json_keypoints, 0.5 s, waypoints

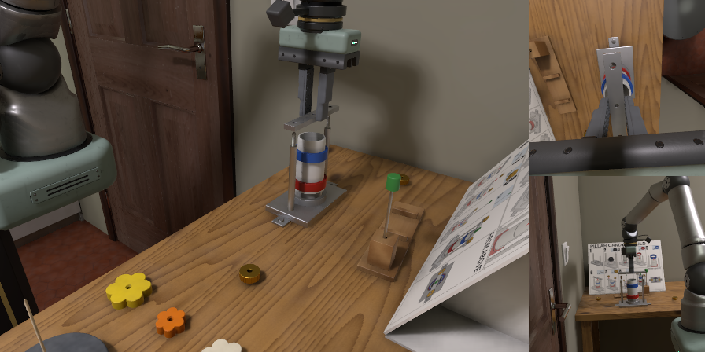R 257 -470 170, 0 1 -100, 1 100 1, 19. Camera -245 -762 349, 70 55 -46, 61 -79 0
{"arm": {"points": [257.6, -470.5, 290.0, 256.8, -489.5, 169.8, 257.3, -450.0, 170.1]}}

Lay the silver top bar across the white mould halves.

{"arm": {"points": [258.6, -469.2, 283.2, 257.9, -483.1, 163.1, 258.2, -453.8, 163.3]}}
